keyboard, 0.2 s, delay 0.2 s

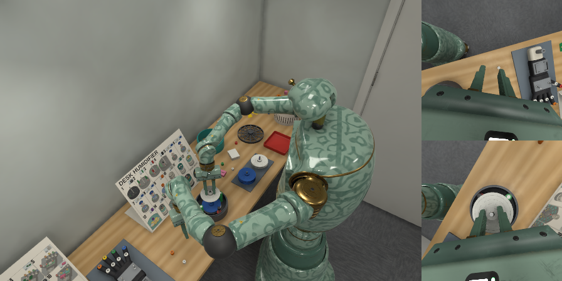R -67 1113 817, 4 92 -38, -99 -2 -15, 25. L -135 1037 571, 14 94 -31, -91 -1 -42, 28. Base. Camera 1251, -4 69 72, 100 6 0

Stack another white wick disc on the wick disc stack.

R> d1 f13 w1 x25
